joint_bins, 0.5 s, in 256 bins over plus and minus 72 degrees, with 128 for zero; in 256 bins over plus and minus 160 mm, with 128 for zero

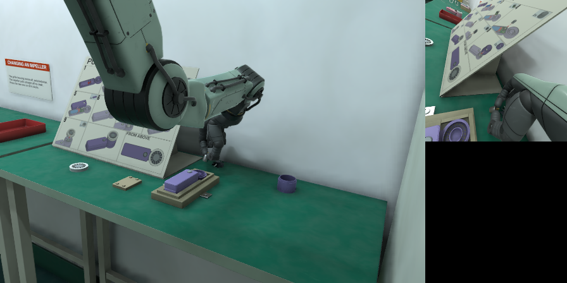R joints -3 22 71 32 -74 -52, 652 152 40, -7 5 -100, 59 80 0, 2, tips 22 39 128, 24 68 130, 8 53 77, -13 51 68. Torso joints 751. Camera -90 -336 368, 80 51 -30, 55 -83 5

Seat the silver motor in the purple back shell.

134 126 134 136 109 123 1 128 128 128 128 128 128 128 129 127 127 129 127 128
